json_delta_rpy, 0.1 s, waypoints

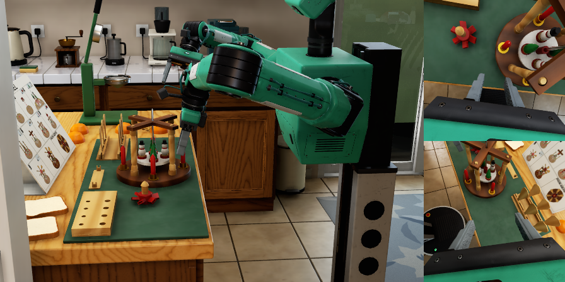R 462 -254 235, 33 55 -76, 94 -23 24, 80. L 467 114 128, 26 -2 -97, -5 -100 0, 40. Base. Camera 529 1628 632, -9 -95 -30, -100 10 1

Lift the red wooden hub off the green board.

{"right": {"position": {"x": -0.4, "y": -0.7, "z": 0.0}, "rotation": {"roll": -0.2, "pitch": -0.2, "yaw": 0.7}}, "left": {"position": {"x": 99.1, "y": 91.4, "z": -31.8}, "rotation": {"roll": 0.7, "pitch": 14.3, "yaw": -2.1}}, "base": {"forward": 0.3, "left": -0.4, "turn_left": 0.0}}
